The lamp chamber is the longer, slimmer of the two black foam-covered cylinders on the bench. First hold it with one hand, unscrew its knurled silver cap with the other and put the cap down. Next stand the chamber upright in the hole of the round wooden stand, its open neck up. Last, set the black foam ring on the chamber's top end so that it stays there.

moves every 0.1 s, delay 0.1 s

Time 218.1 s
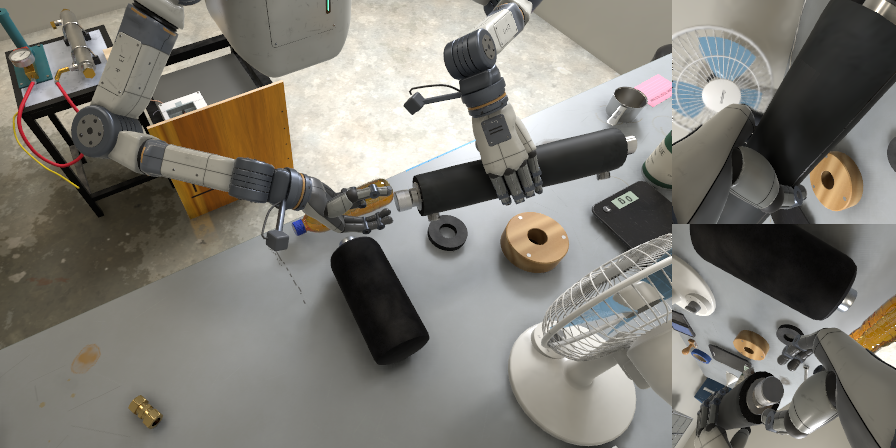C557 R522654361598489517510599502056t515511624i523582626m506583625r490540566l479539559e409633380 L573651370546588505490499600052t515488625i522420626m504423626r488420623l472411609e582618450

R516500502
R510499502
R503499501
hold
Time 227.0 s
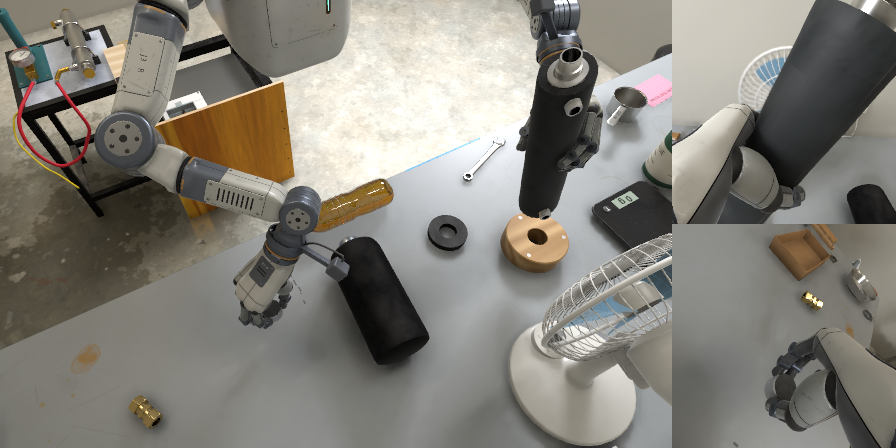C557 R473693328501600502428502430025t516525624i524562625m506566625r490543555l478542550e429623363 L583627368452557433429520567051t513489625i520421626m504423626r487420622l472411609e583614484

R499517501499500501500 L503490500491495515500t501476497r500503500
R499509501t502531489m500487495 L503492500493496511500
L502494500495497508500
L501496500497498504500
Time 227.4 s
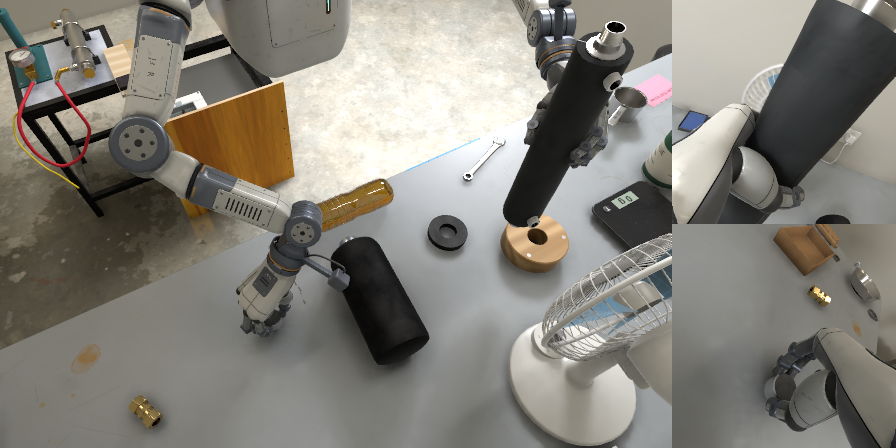C557 R472699328500600501428500430025t516524624i524562625m506566625r490543555l478542550e430625364 L584624367448538424422514561051t512488625i520421626m504423626r487420623l472411609e582615486

hold
Lt503476497
R500500500
hold
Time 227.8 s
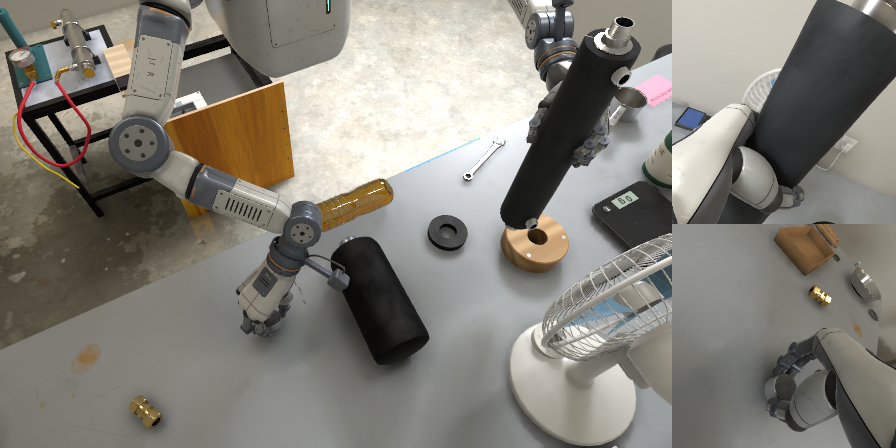C557 R472699328500600501428500430025t515525624i524562625m506566626r490543555l478542550e430625364 L584623367448533422420513559051t513488625i520421626m504423626r487420623l472411609e582617486

hold
hold
R500501501
R500503501
R500505500
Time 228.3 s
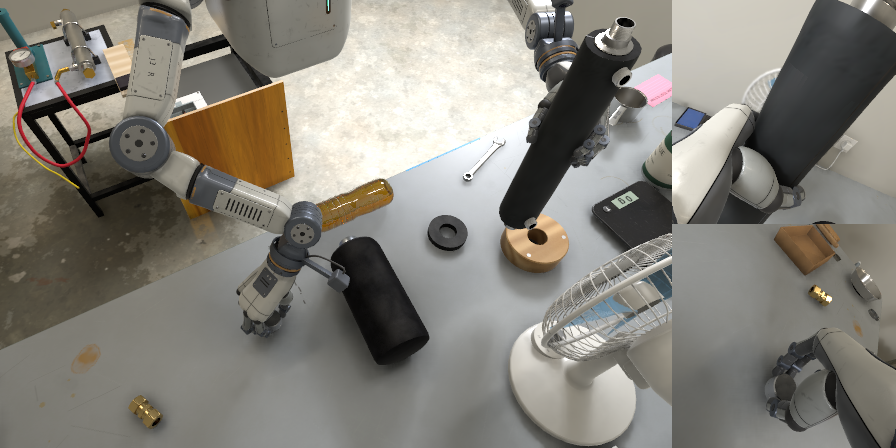C557 R472700328500600501428500430025t515525624i524562625m506566626r490543555l478542550e430625364 L584623367448534422420513559051t513488625i520421626m504423626r487420623l472411609e582617486

R500506500
R499505500
R500500500
hold
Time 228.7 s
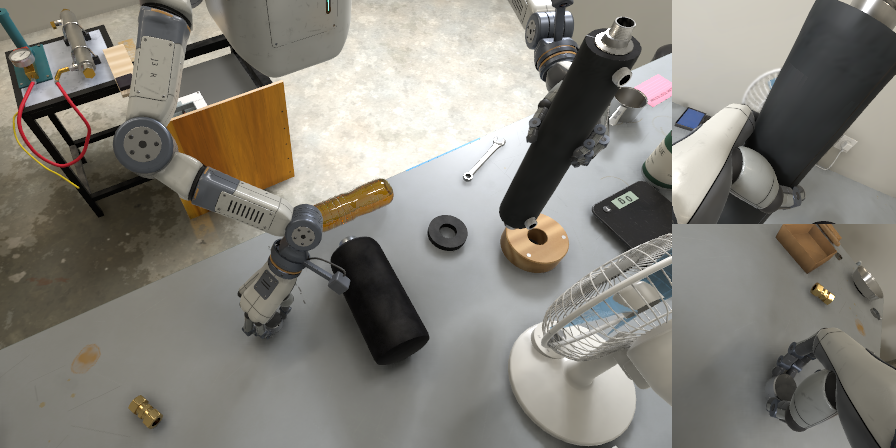C557 R472701328500600501428500430025t515524624i524562625m506566625r490543555l478542550e431626365 L584623367448533422420513559051t513488625i520421626m504423626r487420623l472411609e582617486

R499500500
hold
hold
hold
Rt503530490i497485495m500488495 Lt503476497
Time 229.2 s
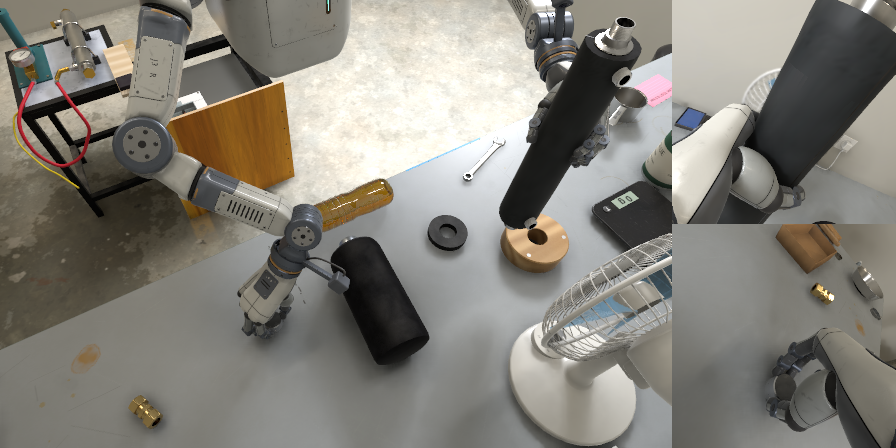C557 R472701328500600501428500430025t515525624i524562625m506566625r490543555l478542550e431626364 L584623367448534422420513559051t513488625i520421626m504423626r487420623l472411609e582617486

Rt502515497i499493498m500494498
Rt500499500i501500500m499500500
Rt500498500i500502500m500502500
Rt500496500i500504500m500504500
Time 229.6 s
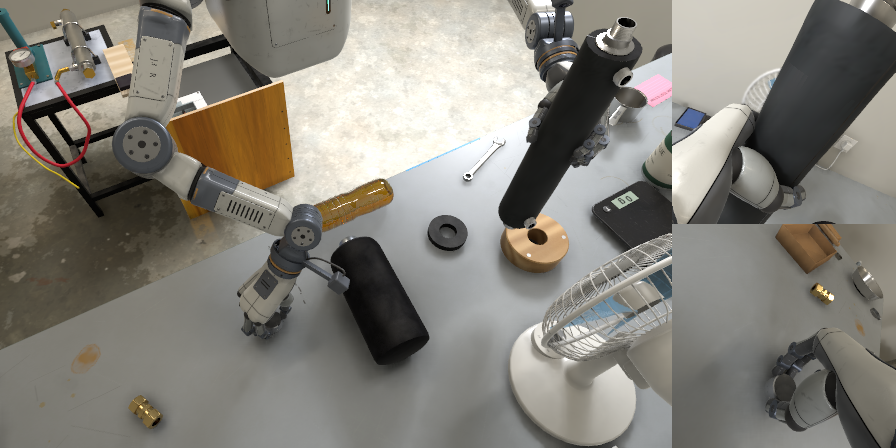C557 R472701328500600501428500430028t515522625i525563626m505567626r490543555l478542550e431626365 L584623367448534422420513559051t514488625i520420626m504423626r487420623l472411609e582617486

Rt500491500i500513500m500512500r500498502l500499502
Rt500483499i499521499m500518499r500499504l500499503
Rt500489500i499517500m500513500r500498507l501498506
Rt500495500l501499503
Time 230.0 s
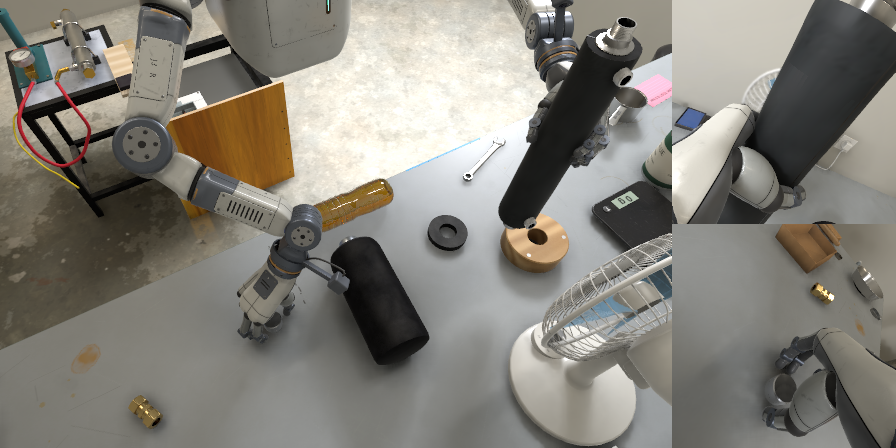C557 R472701328500600501428500430055t515511624i524579625m506582625r490542558l478541553e431626365 L584623367448534422420513559051t514488625i520420626m504423626r487420623l472411609e582617486

Ri500502500r500499503
Rr500500502l500500502
Rr500500502
hold
Rr500500502l500500502
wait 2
R500496501r500499501 L501499500501498500500
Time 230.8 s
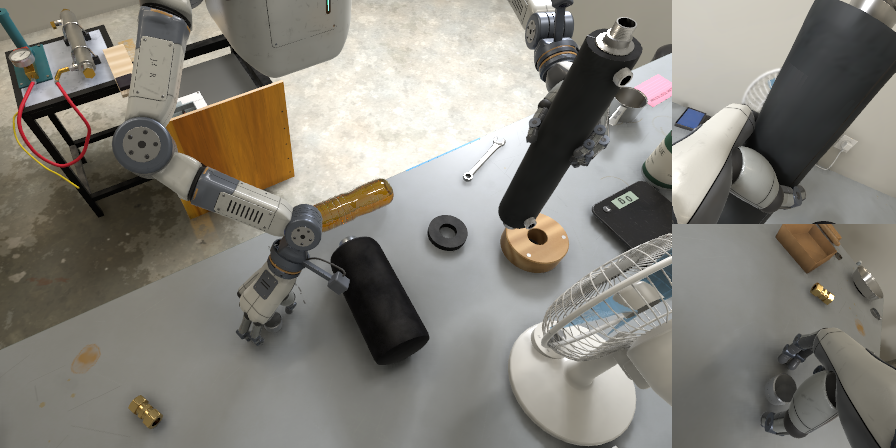C557 R472701328500600501428500430061t515509625i524584625m506585626r490541565l478540559e431626365 L584623367448534422420513559051t514488625i520420626m504423626r487420623l472411609e582617486

R500491501l501499501 L505499500501495499500
R500486500 L509499501501492499500
R500483500 L511499501501490499500
R499480501 L513500500502488499500
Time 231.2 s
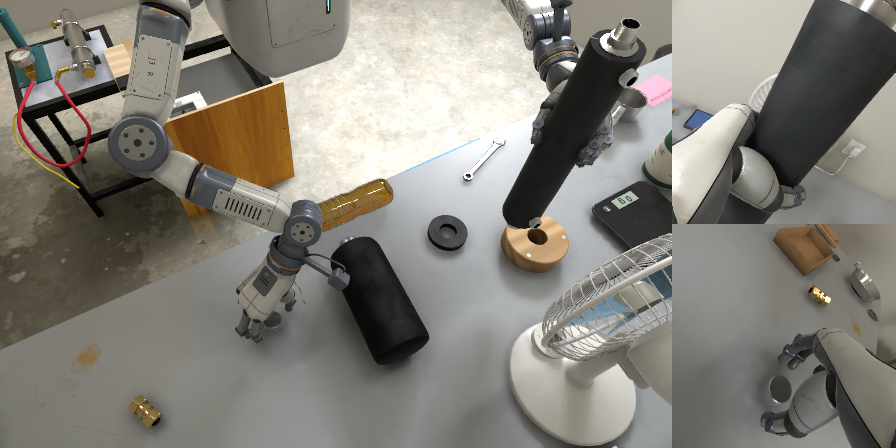C557 R472697328500600501428500430061t515509625i524584625m506585626r490540566l479539560e429623364 L587623367455535418415512552051t514488625i520420626m504423626r487420623l472411609e578624485

R498477503 L514500500502487499500
R498475506 L515501501502486499500
R497473509e491483494 L516502501502485499500
R496474512e491481494 L516507500502486499500
